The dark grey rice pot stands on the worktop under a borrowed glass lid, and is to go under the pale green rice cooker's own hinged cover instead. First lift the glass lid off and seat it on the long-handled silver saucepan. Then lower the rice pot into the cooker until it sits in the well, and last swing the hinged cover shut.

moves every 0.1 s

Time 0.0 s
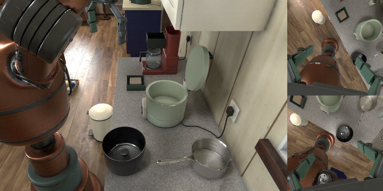C538 R470566416500600500574500433138e458528334 L443554502500600500574500433138e359505523

R500500500500500500496
R500505499500502500500
R501513496500505500489
R503527492500509500500e507518489 L499500500
R505540488500513500487e502520483
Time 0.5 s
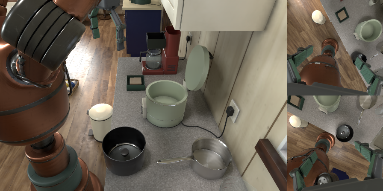C538 R471572414500600500569500428126e459531332 L443554502500600500574500433138e360505523

R507551485500517500500e488514479
R507556484500520500485e474505479
R507559482500522500500e473505480
R507560482500522500487e476506483
R507560482500522500500e484510485
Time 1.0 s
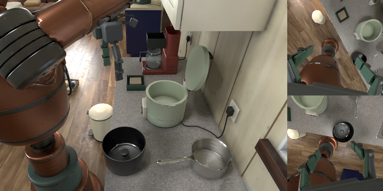C538 R474596407499600500545500411102e452535324 L442554502500600500574500433138e359505523

R508560483500522500487e486508488
R508560483500522499500
R508559483500522499486
R507559483500521499500
R507559483500521500486
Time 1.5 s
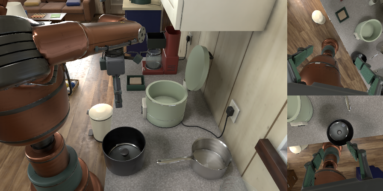C538 R478622400500600500515500401081e447536321 L442554502500600500574500433138e359505523

R507560482500522500500
R508561482500522499488
R507562483500520499500
R506563486500517499492
R504561489500513499500
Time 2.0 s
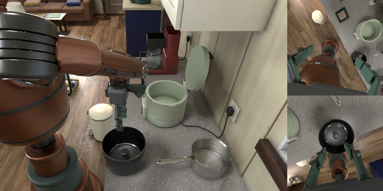C538 R481648393499600500485500401063e452535324 L442554502500600500574500433138e359505523

R503559492500510499500
R502549495
R501537498
R500522500
R499511500
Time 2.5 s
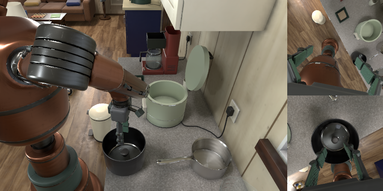C538 R481666391500600500479500402063e465542328 L443554502500600500574500433138e359505523

hold
R500500500500500500500
hold
hold
R499501500
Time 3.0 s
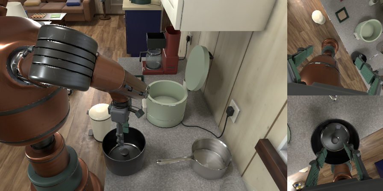C538 R482667391500600500479500402063e466542329 L443554502500600500574500433138e359505523

R499507501
R499516501
R500528500
R500537499
R500544499
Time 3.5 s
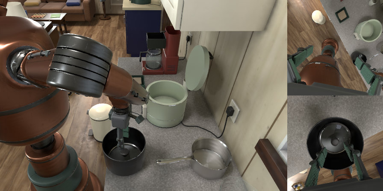C538 R482676391500600500479500402063e472547330 L443554502500600500574500433138e359505523

R499546500
R499541500
R499534500
R499526500
R499520500
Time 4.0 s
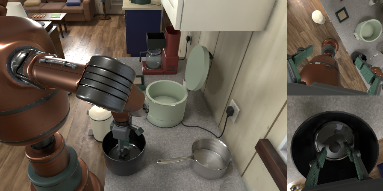C538 R481692391500600500479500402063e482559334 L443554502500600500574500433138e359505523

R499512501
hold
hold
R500500500500500500460
R500499500500500500460
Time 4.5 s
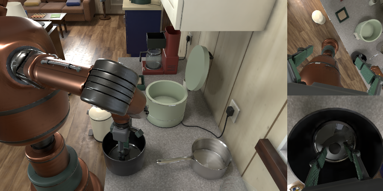C538 R481694391500600500479500402060e484562335 L443554502500600500574500433138e359505523

R500500500500500500460
R500499500500500500460
R499500500500500500460
R499500500500500500460
hold
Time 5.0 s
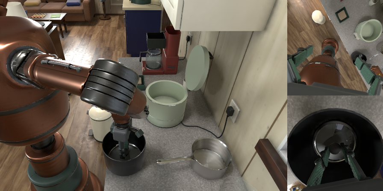C538 R481694391500600500479500402040e484562335 L443554502500600500574500433138e359505523

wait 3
R500491500
R500481500
R500466500
R499455500
R499445501e466462486
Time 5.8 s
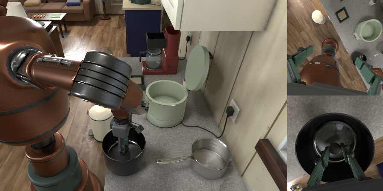C538 R481686391500600500479500402039e479555333 L443554502500600500574500433138e360505523

R500440501
R500438501
R502440500
R515449499500502500500
R531461498500504500500
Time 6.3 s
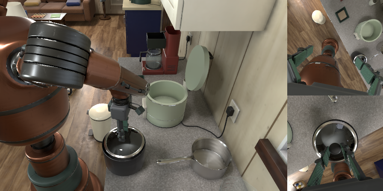C538 R482661391500600500478500402039e462540327 L443554502500600500574500433138e360505523

R549478498500507500500
R561491497500508500500
R566499497500508499500
R567501496500508499500
R566500497500508498500
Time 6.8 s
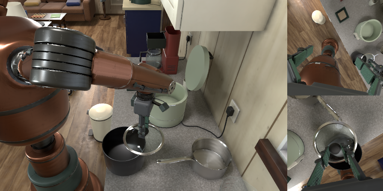C538 R506656390499600500468500405039e466543328 L443554502500600500574500433138e359505523

R565500497500509499500
R565500497500509499500
R566501497500509499500
R567501497500508498500
R566501496499508498500
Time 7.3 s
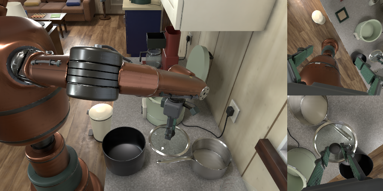C538 R534656388498600501456500410039e478553333 L443554502500600500574500433138e359505523

R566500496499508498500
R566500497499509499500
R566502497500509499500
R565504497500509498500e530532530
R561507497500508498500
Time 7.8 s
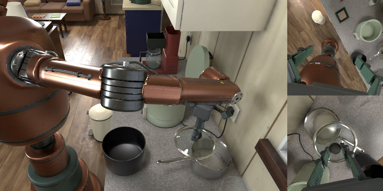C538 R562658386498600501446500416039e491567343 L443554502500600500574500433138e359505523

R555509498499507498500
R543508499499505498500
R531507499499504498500
R518503499
hold
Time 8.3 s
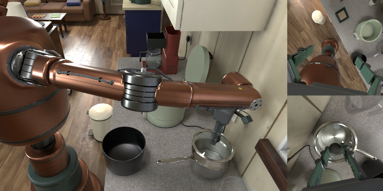C538 R580661385499600501439500421039e500578355 L443554502500600500574500433138e359505523

hold
hold
hold
hold
hold
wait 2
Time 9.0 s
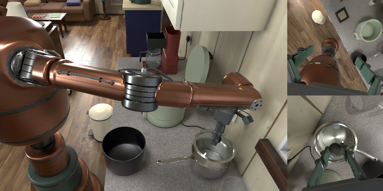C538 R580661385500600500439500421039e500578355 L443554502500600500574500433138e359505523

hold
R499507500
R499517500
R499526500
R500529500
R500524501
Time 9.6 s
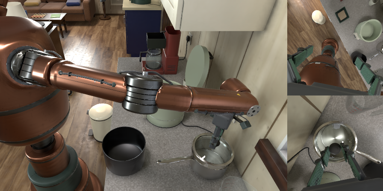C538 R580669385500600500439500421039e501581356 L443554502500600500574500433138e359505523

R499518500
R499509501
hold
R499500500
hold
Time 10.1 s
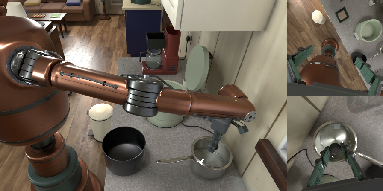C538 R580674385500600500439500421039e501584357 L443554502500600500574500433138e359505523

hold
R499500500500500500517
hold
hold
hold
hold
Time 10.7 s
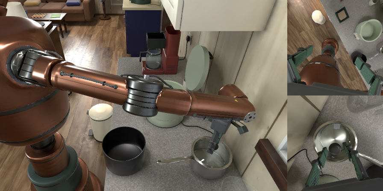C538 R580674385500600500439500421057e501584357 L443554502500600500574500433138e359505523

hold
R500495500
R500487500
R496476501499500499500
R488467504499500498497
R474469508497500496494
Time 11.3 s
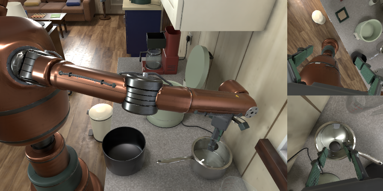C538 R579668386501600500439500421056e500580355 L443554502500600500574500433138e360505523

R458478512495500494500
R445490515494500493495
R438497517494500492500
R437499518494500492496
R437500518493500492500
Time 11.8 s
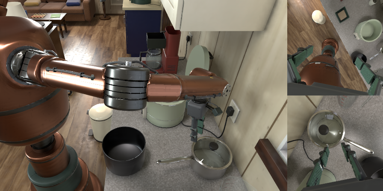C538 R558663392512599491439501421044e491566342 L443554502500600500574500433138e360505523

R438500519493500492495
R438500518493500492500
R438500518493500492495
R438500518493500492500
R438499518493500492496
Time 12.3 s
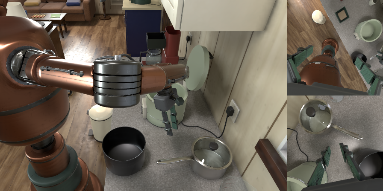C538 R532663400525595481439501420035e487561339 L443554502500600500574500433138e360505523

R438499518493500492500
R438499518493500492495e518514520
R438500519493501492500e525521529
R441501518493501492496e529527538
R445503517493501492500
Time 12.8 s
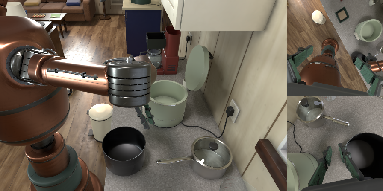C538 R507662407537589472439501421024e495567348 L443554502500600500574500433138e359505523

R457507512494500494500
R473512508
R487513503
hold
R498504500500500500500
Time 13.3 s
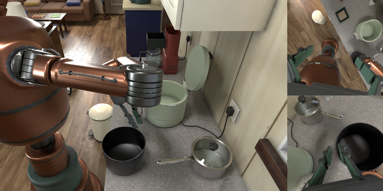C538 R495666411542585468439500420024e502577359 L443554502500600500574500433138e359505523

hold
hold
hold
R500507501
R499515501
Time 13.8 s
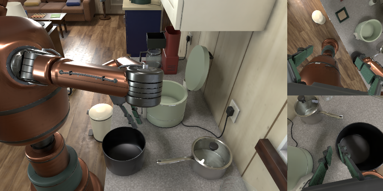C538 R495667411542585468439500420024e502578360 L443554502500600500574500433138e359505523

R499523501
R499525501
R499522501
R499518501
R499511500
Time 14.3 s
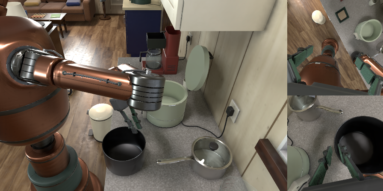C538 R495676411542585468439500421024e503584362 L443554502500600500574500433138e359505523

hold
hold
R500500500500500500476
hold
R500500500
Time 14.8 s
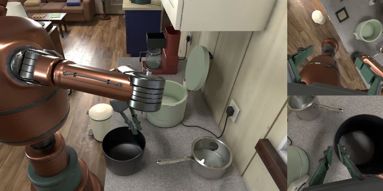C538 R495678411542585468439500421018e504585363 L443554502500600500574500433138e359505523

hold
hold
hold
hold
hold
R499493500
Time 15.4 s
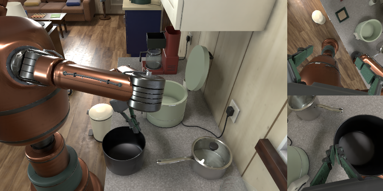C538 R495678411542585468439500421006e504585363 L443554502500600500574500433138e359505523

R499486500
R499475500
R499467500
R500460500
R500459500
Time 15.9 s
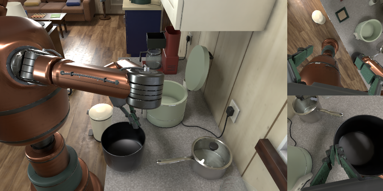C538 R494668411542585469439501420006e502579360 L443554502500600500574500433138e359505523

R500465500
R499474500
R499485500
hold
hold
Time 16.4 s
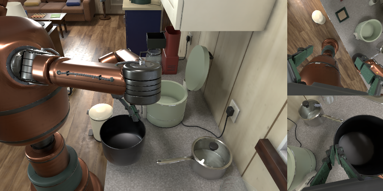C538 R495658411542585468439501420006e501573358 L443554502500600500574500433138e359505523

R500499500
hold
R500498501
R501493505499498501500
R502486511499496501500
R505477518499493501500
R507470525499491500500
